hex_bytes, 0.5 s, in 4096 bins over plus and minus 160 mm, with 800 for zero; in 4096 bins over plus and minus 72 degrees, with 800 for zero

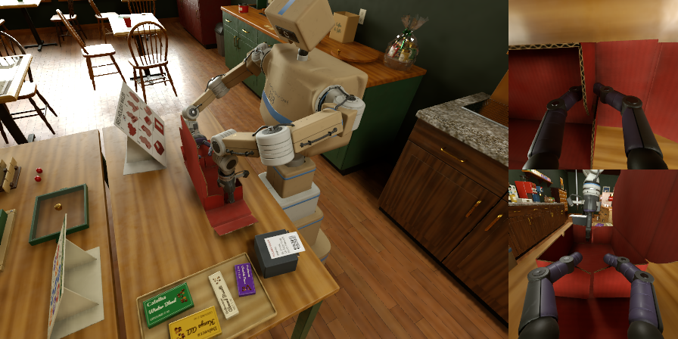R -209 743 938, 42 5 -90, -91 -1 -42, 31, tips 0 -24 144, 0 23 144. L -86 796 724, 0 99 13, 43 12 -90, 0, tips 0 6 145, 0 -8 147. Base. Camera 825, 1 66 75, 100 -2 0

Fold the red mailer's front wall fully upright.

800800800800800800A9D8007BE819800872817800800800800800800ABF8009C98308005FA852800800800
